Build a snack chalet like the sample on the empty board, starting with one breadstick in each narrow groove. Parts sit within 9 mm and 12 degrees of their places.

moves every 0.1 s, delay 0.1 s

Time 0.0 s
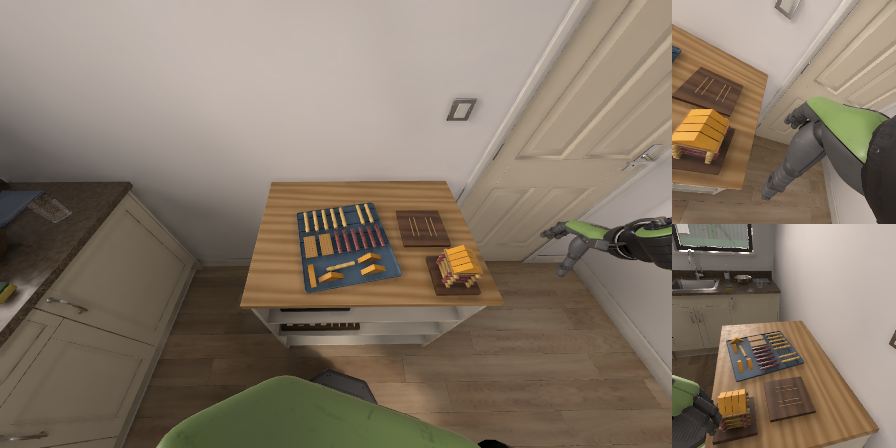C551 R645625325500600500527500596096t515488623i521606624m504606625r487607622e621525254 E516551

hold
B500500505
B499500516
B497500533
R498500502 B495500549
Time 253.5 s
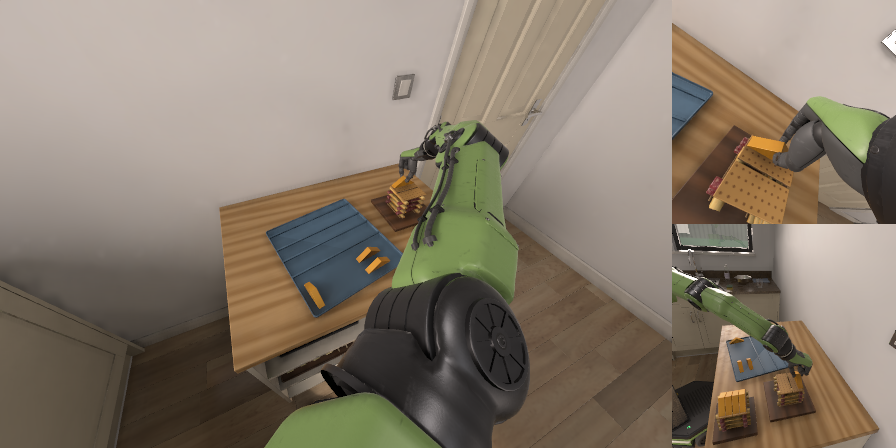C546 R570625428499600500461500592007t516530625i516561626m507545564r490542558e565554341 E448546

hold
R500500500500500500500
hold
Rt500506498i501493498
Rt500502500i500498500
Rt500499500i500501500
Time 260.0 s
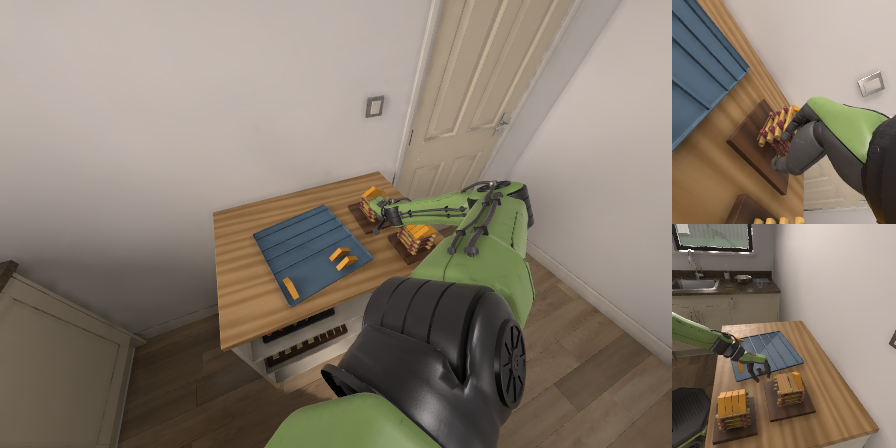C546 R546660409526590536453480586019t515523625i515570625m506544574r490540566e582573327 E448546

R460494464502500491500
R462490463501500491500
R464487462500500491500
R466485460499499492500
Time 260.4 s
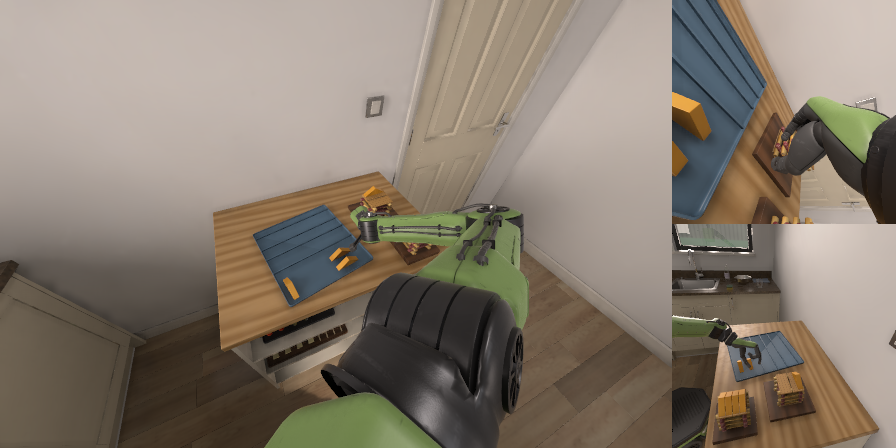C546 R530657394537585538450483585019t515523625i515570625m506544574r490540566e582584322 E448546

R469485459497499492500
R472494458495498494500
R476506460492498497500
R484521471492498501500
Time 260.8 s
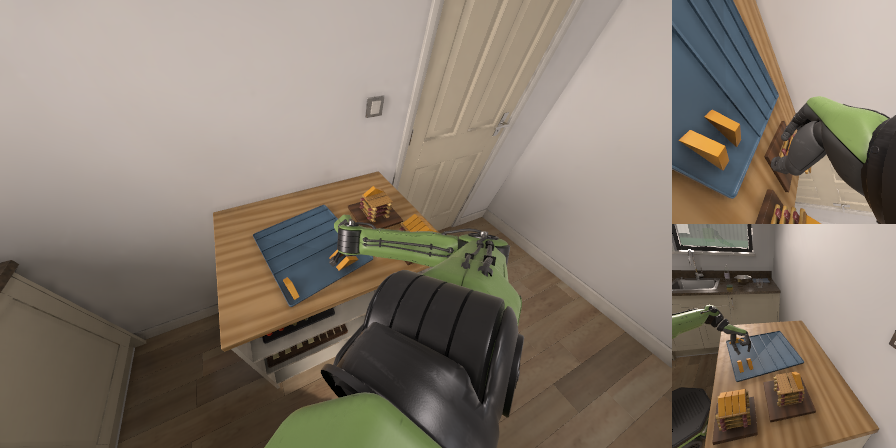C546 R517653377544583535447493585019t515523625i515570625m506544574r490540566e579598317 E448546

R492532484492498504500
R499533493494499504500
R501526496496500504500
R501514498
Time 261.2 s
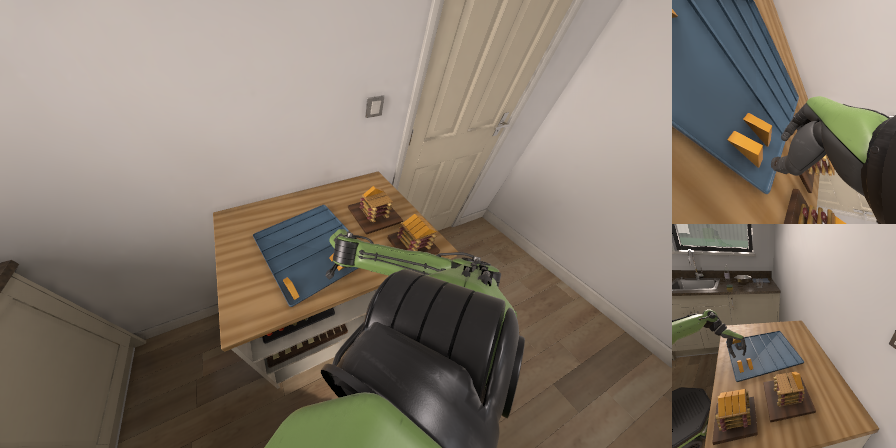C546 R514664370540587527446499584019t515523625i515570625m506544574r490540566e576609308 E448546

R500505499
hold
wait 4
R499500500
hold
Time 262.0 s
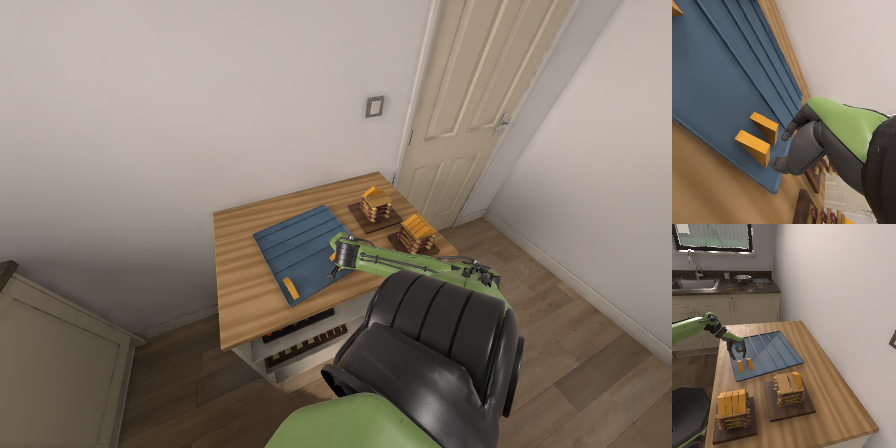C546 R515666370539588526446499584019t515523625i515570625m506544574r490540566e576610307 E448546

hold
R500500500
hold
R500503501500500500500
R499509503499500501500
R499513503
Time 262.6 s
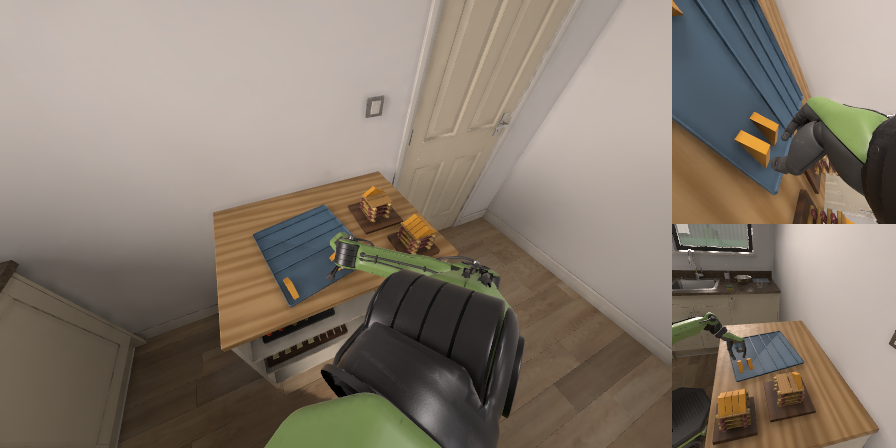C546 R514667370539588526446499584019t515523625i515570625m506544574r490540566e576610307 E448546

R499514502498500501500
R500512501499500502500
R500510500499500502500
R501508500
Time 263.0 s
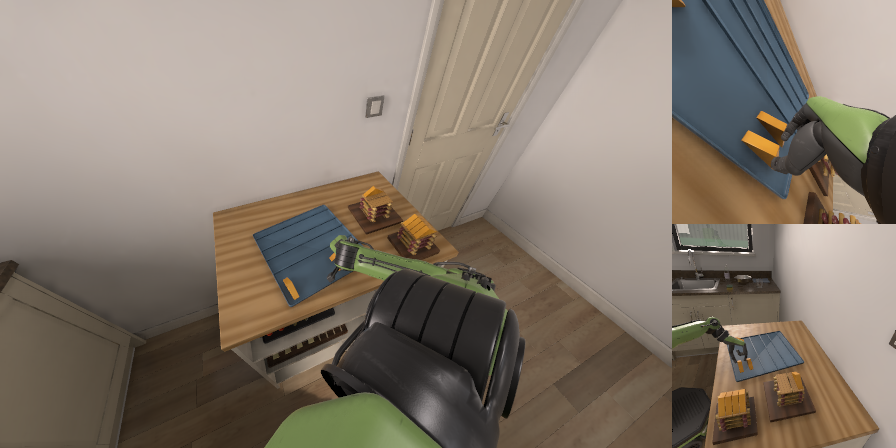C546 R514673371537590524446500584019t515523625i515570625m506544574r490540566e574613305 E448546

R500507500
R500504500499500500500
hold
hold
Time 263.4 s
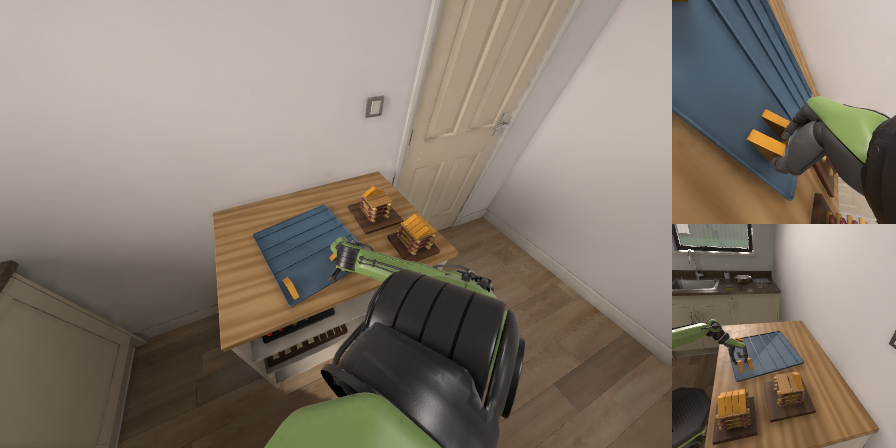C546 R514675371536590523446500584019t515523625i515570625m506544574r490540566e573615304 E448546

R500500500t500506500i500496500
Ri500490500
Rt500506500i500495500
Rt500505500i500495500
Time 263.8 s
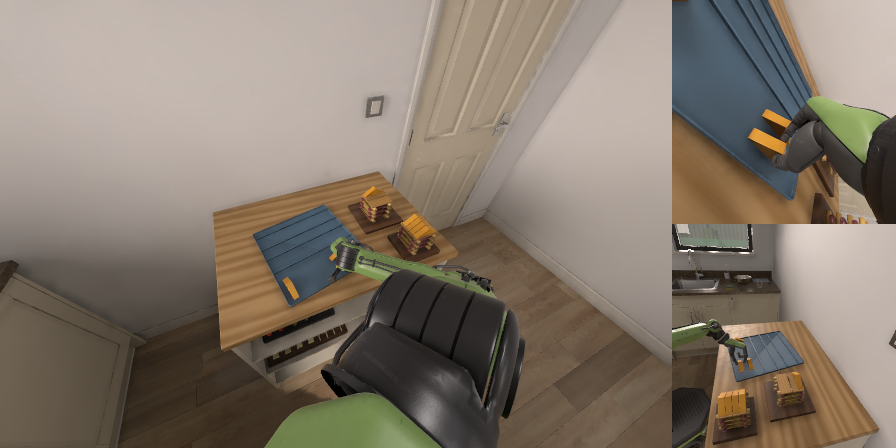C546 R514675371536590523446500584011t515528625i515564626m506544574r490540566e573615304 E448546

Rt500501500i500499500
Rt500504498i501494498m500500499r500500499
Rt500506498i501492498m500500497r500500497
hold
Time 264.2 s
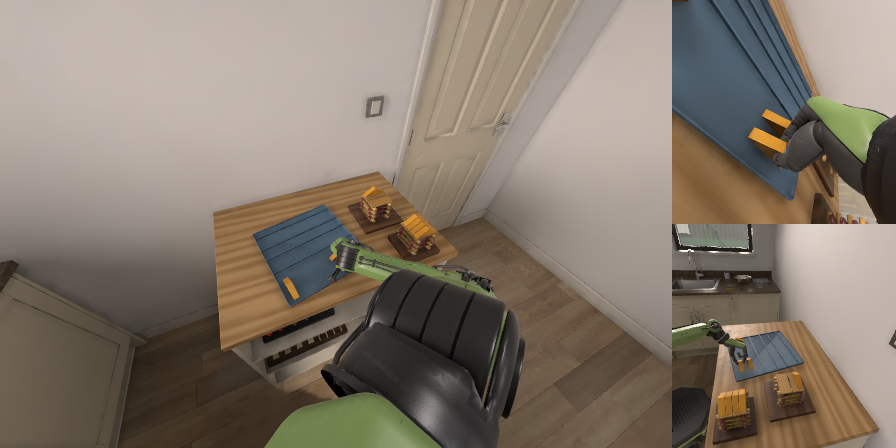C546 R514675371536590523446500584008t515530624i516562625m506544574r490540565e573615304 E448546

Rt501507498m500500497r500500497
Rt501508498m500500497r500500497
Rm500500497r500500497
R500499500500500500500
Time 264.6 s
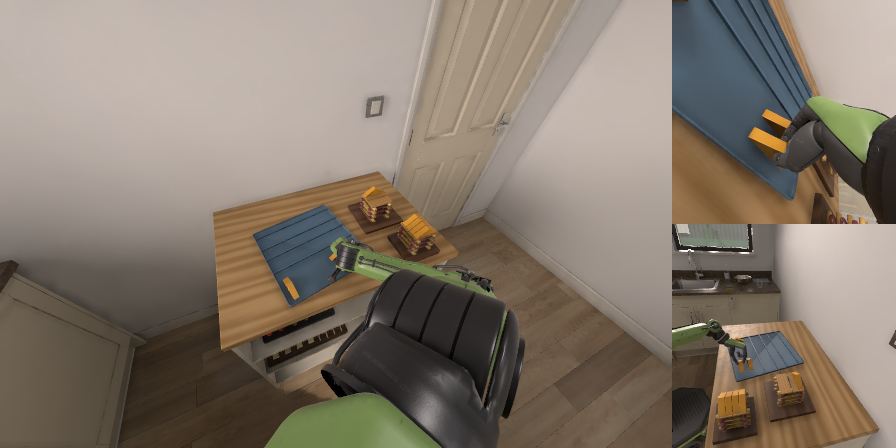C546 R514675371536590523446500584007t515531624i515561625m507544570r490540561e573615304 E448546

R499492501501500499500t500507498m500500497r500501498
R499484504502500498500
R504478513505499497500m500500497r500501498
R511475523507498496500
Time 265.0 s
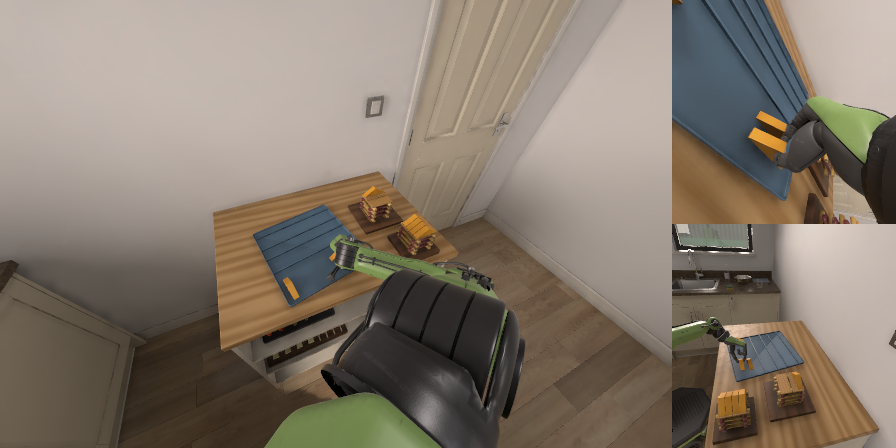C546 R514671372538589525446499584007t515531624i515561625m507544566r490541559e574614305 E448546

R517476533508498496500
R520479538508498496500
R522481541508497497500
R522481541508498497500
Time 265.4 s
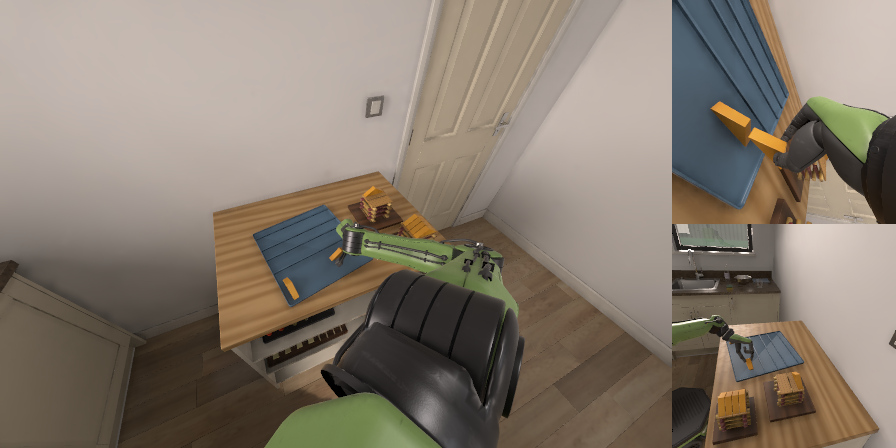C546 R521662386542583536443493582007t515531624i515561625m507544565r490541558e577603313 E448546

R522481542507499498500
R521481542507499499500
R522480542507500501500
R522480542506501502500
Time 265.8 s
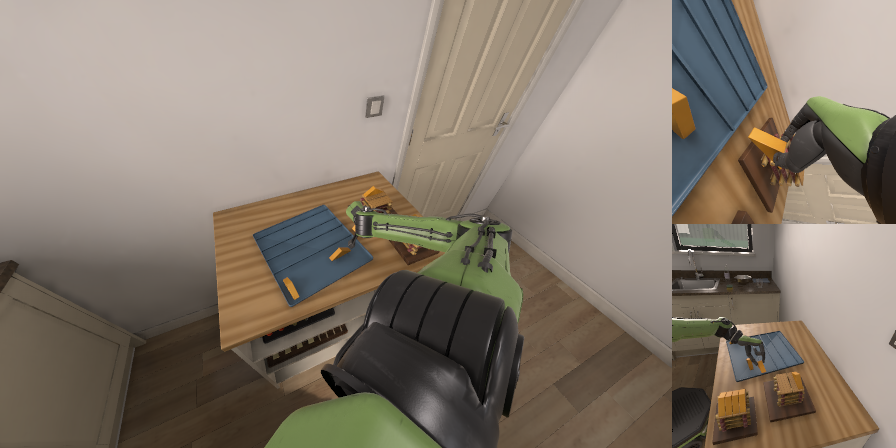C546 R531654404543578545441486580007t515531624i515561625m507544565r490541558e579591321 E448546

R522480542506503504500
R522480542506504507500
R521481542506505510500
R521483541506506513500
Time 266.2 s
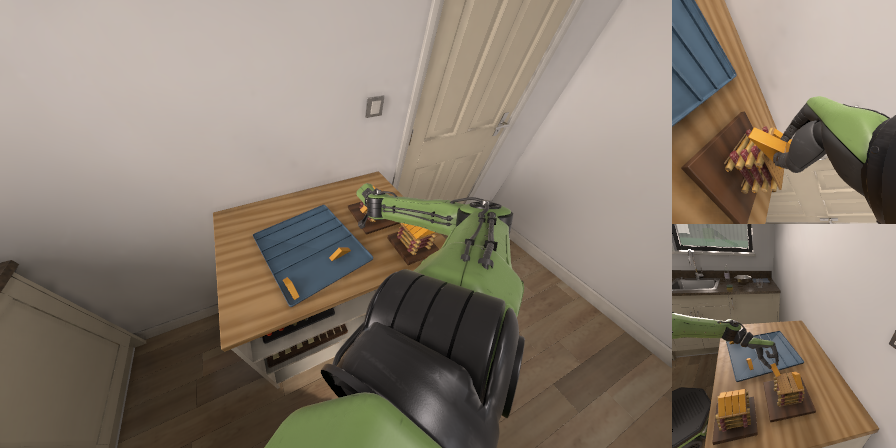C546 R540647422539577550446475581007t515531624i515561625m507544565r490541558e578585326 E448546

R519487536505507514500
R517491531505506514500
R512499523503505511500t501506499i501493498r500501499
R507505515502504508500
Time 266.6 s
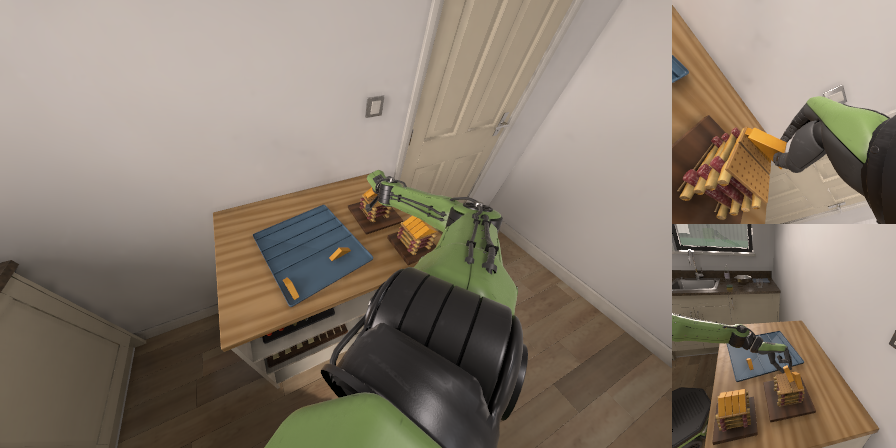C546 R547643436528581552460460583007t515531624i515561625m507544565r490542558e574587327 E448546

R502505508
hold
hold
hold
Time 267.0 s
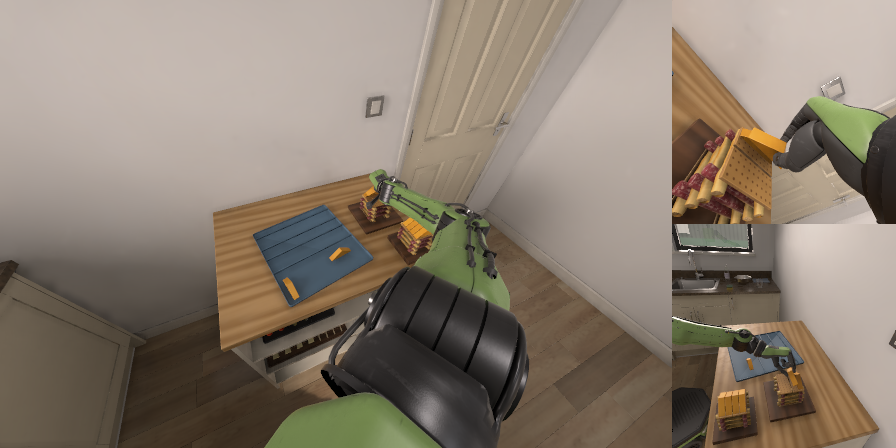C546 R548645438525581552464457583007t515530624i515561625m507544565r490542557e571592328 E448546

hold
hold
R500506500
R499511500499501499500
R498512499
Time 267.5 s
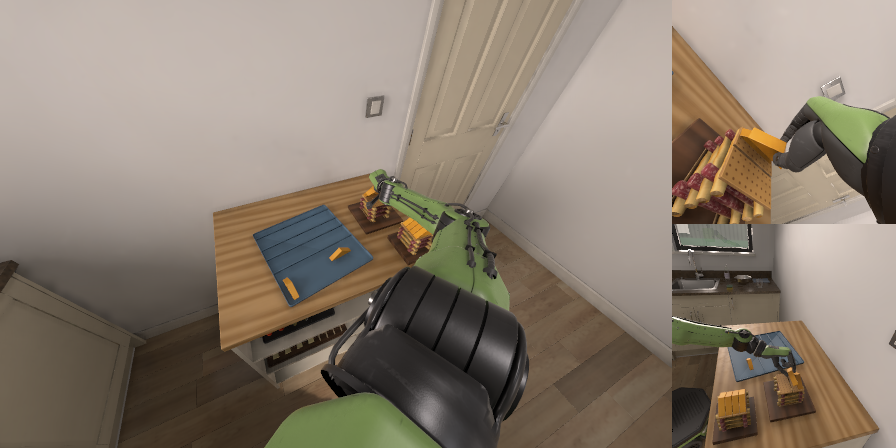C546 R548645438525581552464458583007t515530624i515561625m507544565r490542557e570592328 E448546

R498508500499500500500
R500506500
R500504500
R500503499
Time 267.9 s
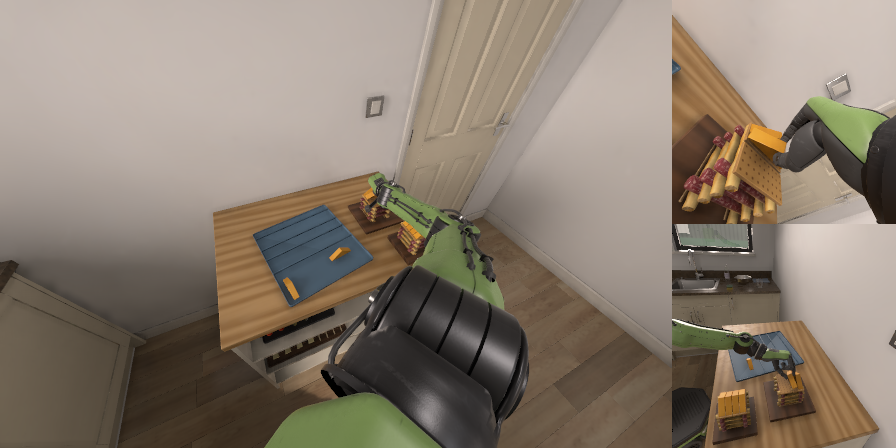C546 R548650438526582551464459584007t515530624i515561625m507544565r490542557e567596327 E448546

hold
hold
R500500500
Rt501505499i501495499
Rt500502500i500498500
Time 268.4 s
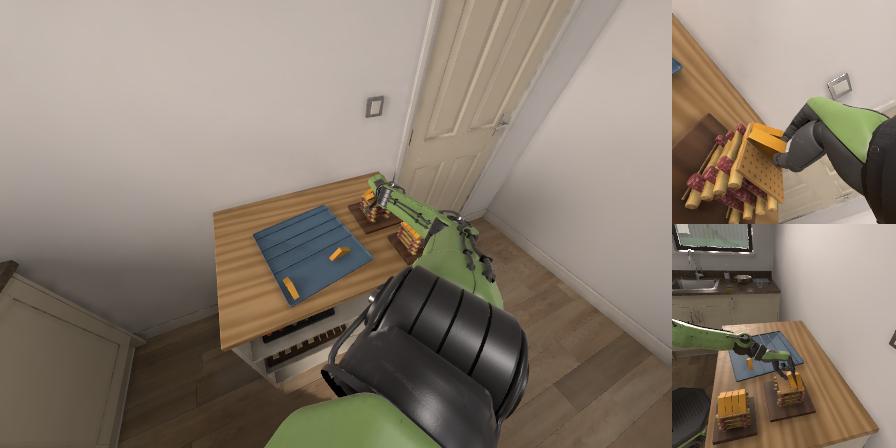C546 R548650438526582551464459584007t515530624i515561625m507544565r490542557e567596327 E448546

Rt500499500i500501500
Rt500498500i500502500
Rt500496500i500503500
Ri499503500
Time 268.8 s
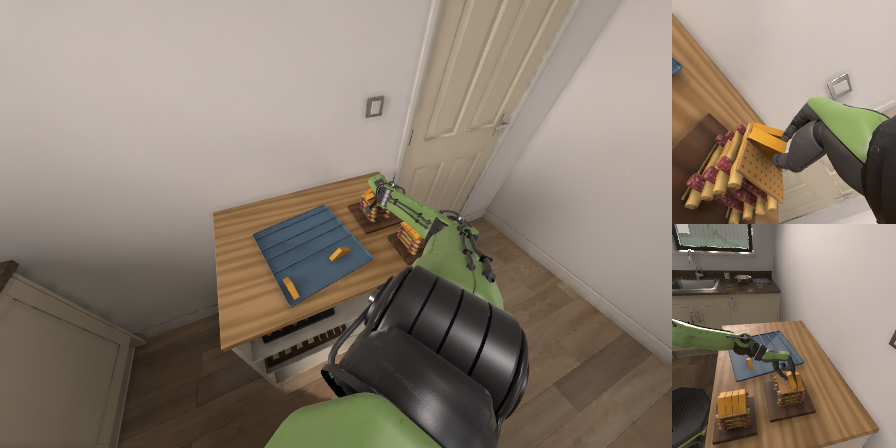C546 R548650438526582551464459584009t515529625i515563626m507544565r490542557e567596328 E448546

Rt500498500
Ri500501500
hold
hold
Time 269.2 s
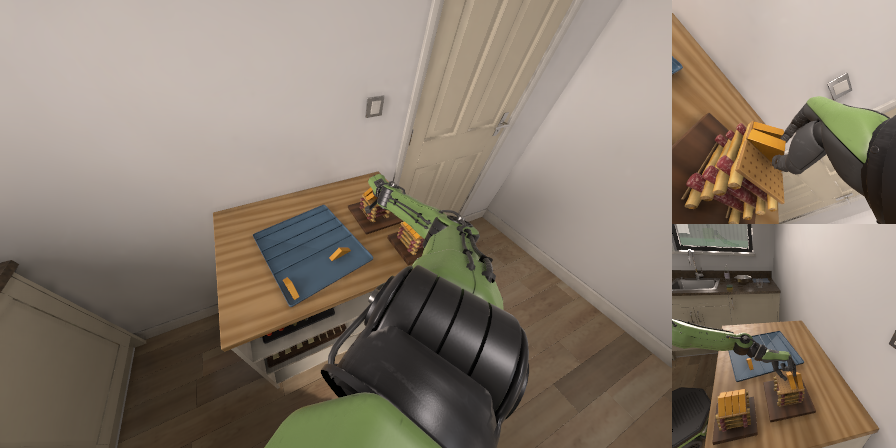C546 R548650438526582551464459584014t515526624i515566626m507544565r490542557e567596327 E448546

hold
hold
R498492499500500499500t500497500i500504500m500500502r500499503
R495486497501500497500m500500504r500499505
R488488487499497492500i500504500m500500504r500499505
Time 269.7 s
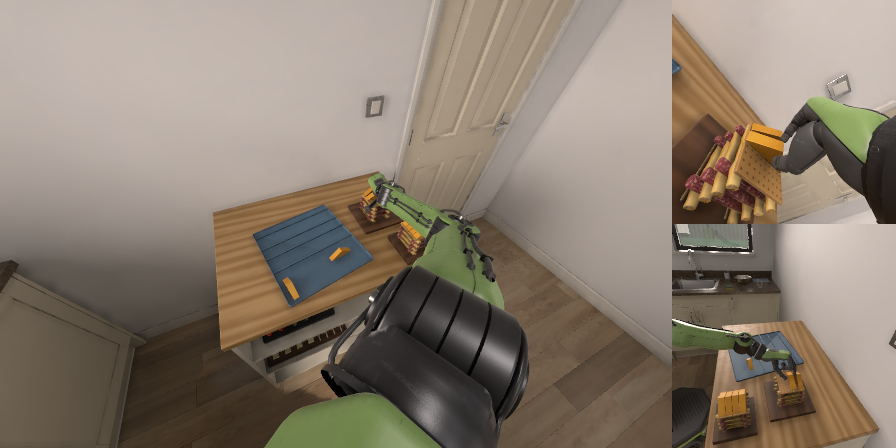C546 R547648438527582551464459584016t515525624i515568626m507544566r490542559e567596327 E448546

R481496476497494488500m499500506r500499505
R475505467496493487500r500499504
R472511462495494488500m500499503
R471516460494495490500m500500502
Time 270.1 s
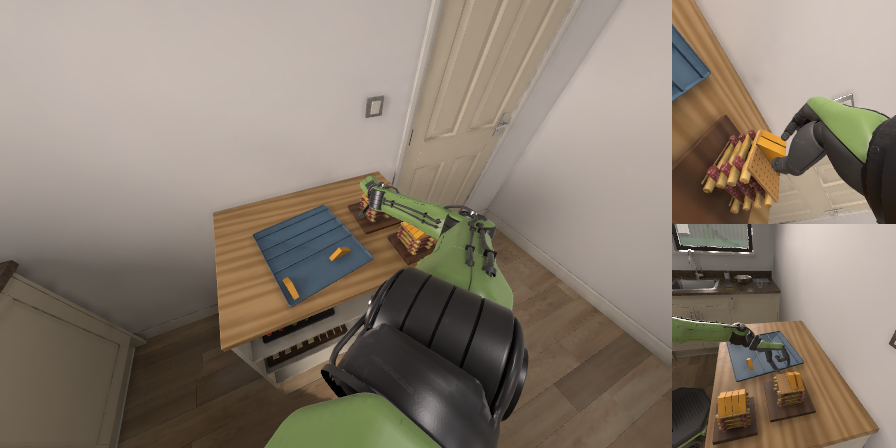C546 R540647428535579551452469582019t515523624i515571626m506544572r490540565e573592326 E448546

R471518459494496492500r500500501
R472518460494496494500
R472518460493497496500
R471518460493498498500
